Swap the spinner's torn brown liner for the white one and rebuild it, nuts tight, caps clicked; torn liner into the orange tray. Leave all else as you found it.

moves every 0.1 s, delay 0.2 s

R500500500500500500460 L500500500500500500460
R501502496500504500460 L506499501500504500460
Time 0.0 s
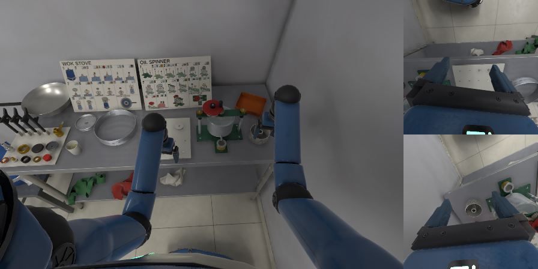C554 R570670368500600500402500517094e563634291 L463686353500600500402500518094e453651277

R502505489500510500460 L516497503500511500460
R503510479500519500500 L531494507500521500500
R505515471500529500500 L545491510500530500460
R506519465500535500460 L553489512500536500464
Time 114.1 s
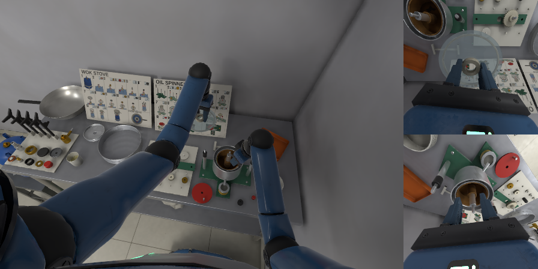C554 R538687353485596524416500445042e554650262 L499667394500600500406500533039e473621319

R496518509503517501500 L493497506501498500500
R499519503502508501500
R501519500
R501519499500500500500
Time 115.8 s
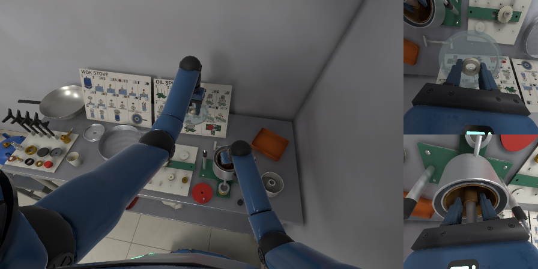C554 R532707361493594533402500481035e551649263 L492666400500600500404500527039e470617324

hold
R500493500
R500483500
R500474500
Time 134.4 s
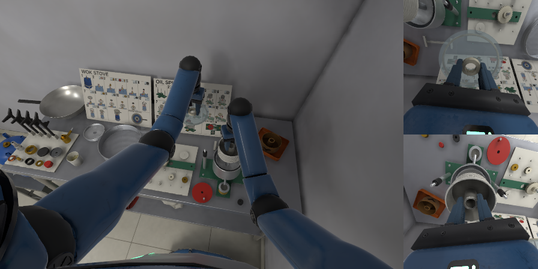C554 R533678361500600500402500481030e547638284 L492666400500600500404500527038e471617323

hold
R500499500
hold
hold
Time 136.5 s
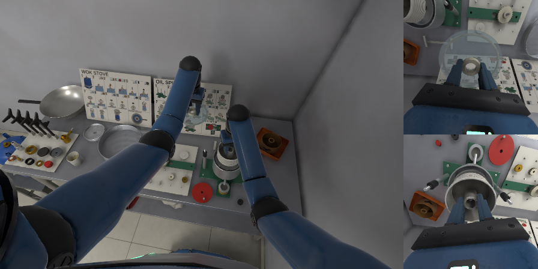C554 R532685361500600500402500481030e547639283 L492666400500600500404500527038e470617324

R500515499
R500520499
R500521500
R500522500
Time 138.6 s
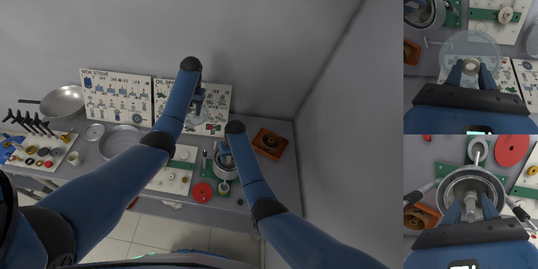C554 R533703361500600500402500481046e548640282 L493666399500600500404500528038e471618323

R502475493500492500500 L521503480500505500500
R505482485499484500500 L524504477500506500500
R510490473499474500500 L525505475500506500500
R516496463500466500500 L526505474500506500500
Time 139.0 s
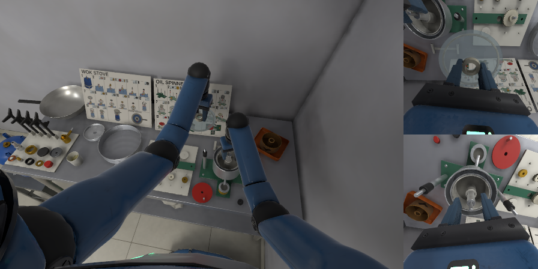C554 R533692359500600501404500472046e548641281 L501667391500600501406500535038e474622318

R524505460500461500500 L526505474500506500500
R530514462500458500500 L526504474500506500500
R534522467499456499500 L526505475500507500500
R535527472499456499500 L526507475499507500500
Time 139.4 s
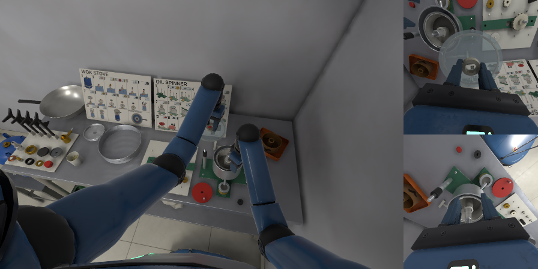C554 R542692343499600501432500427046e552648268 L513670380500600501410500543038e478628311

R534530475500457500500 L525508476499506500500
R534532477500456500500 L525509477500506500500
R533534478500456499500 L522510479500506499500
R531536479500457499500 L518513481500505500500
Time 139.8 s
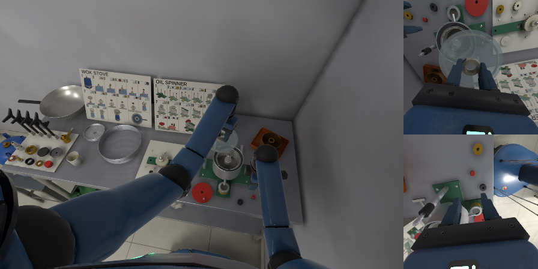C554 R557705331499600500492500400046e556652253 L524673369500600500415500552038e482632304

R529537481500458500500 L514515486500504500500
R527537484500459500500 L510515491500504500500
R522532487501465499500 L505514495500503500500
R517526490501472499500 L502513498
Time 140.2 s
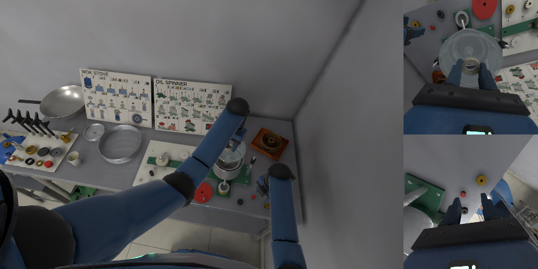C554 R571721322499600499555500416046e558654245 L532679362500600501419500559038e484634299

R512518492500480499500 L500511499500501499500
R508511495500487500500 L499510500
R504505497500494500500 L499510500500500500500
L500509500
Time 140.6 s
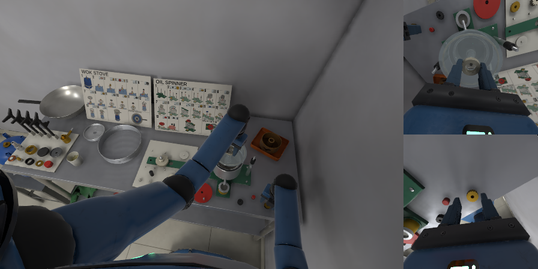C554 R578731318500600500582500443046e559654243 L533685361500600500421500561038e484635298

L500507500
L500506500
hold
hold
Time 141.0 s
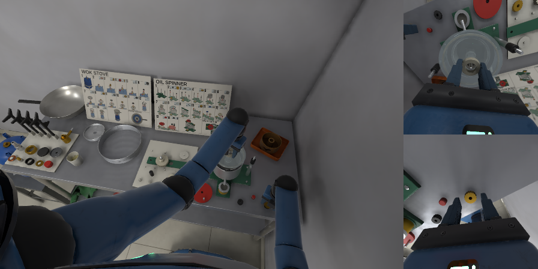C554 R578732318500600500584500446046e559654243 L533689361500600500421500561038e484635297

hold
L500501500
L500503500
L500504500
L500504500
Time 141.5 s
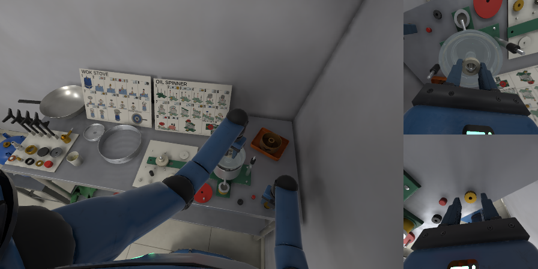C554 R578732318500600500584500446046e559654243 L533690361500600500421500561038e484635298

L500504500
L500504500
L500505500
L500505500
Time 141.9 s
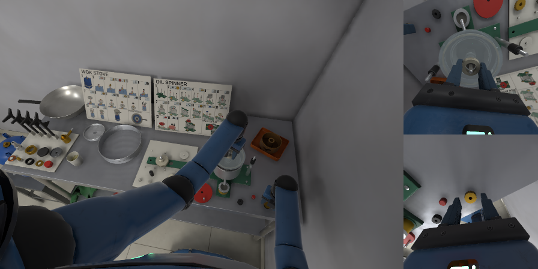C554 R578732318500600500584500446046e559654243 L533692361500600500421500561038e484635297

L500504500
L500504500
L500505499
L500504499
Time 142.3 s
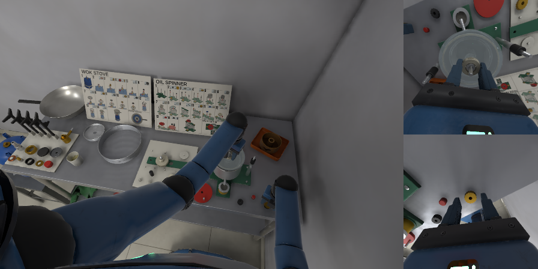C554 R578732318500600500584500446046e559654243 L533695361500600501421500561038e484635298

L500504500
L500504500
L500504500
L500505500
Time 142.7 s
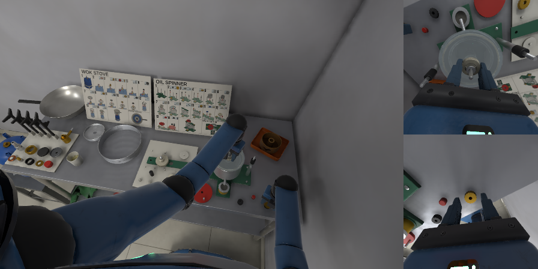C554 R578732318500600500584500446046e559654243 L533697361500600500421500561038e484635298

L500503500
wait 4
L500501499
hold
hold
L500501499500500500518
hold
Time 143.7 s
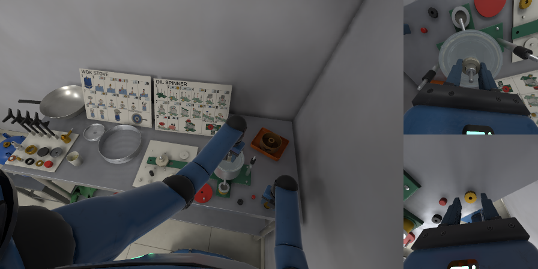C554 R578732318500600500584500446046e559654243 L533699361500600500421500561038e484635298

hold
hold
hold
hold
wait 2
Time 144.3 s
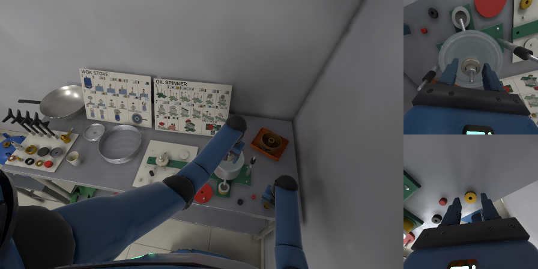C554 R578732318500600500584500446046e559654243 L533699361500600500421500561056e484635298

L499495500
L499486500500501500500
L494479497500504500500
L483477490500509500500
L471482484500514500500
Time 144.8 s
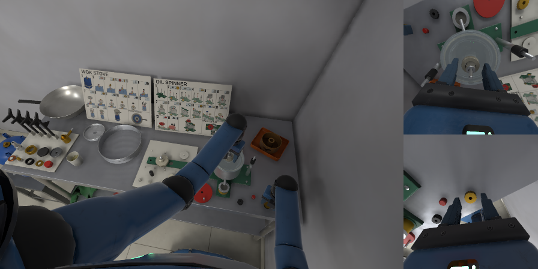C554 R578732318500600500584500446046e559654243 L532695361500600500421500562056e484635297

L459490480500517500500
L452500482500518500500
L450509488499518501500
L450518496499518501500
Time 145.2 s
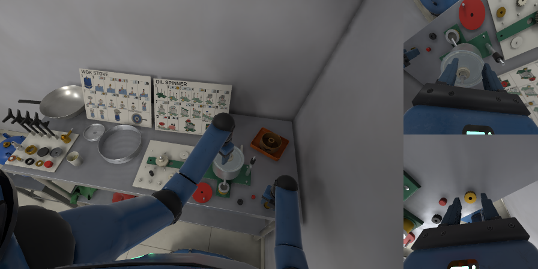C554 R578732318500600500584500446046e559654243 L518688354501600501437500577056e475643290

L453524503500518501500
L456528509500518500500
L459530514500518500500
L461531517500518501500
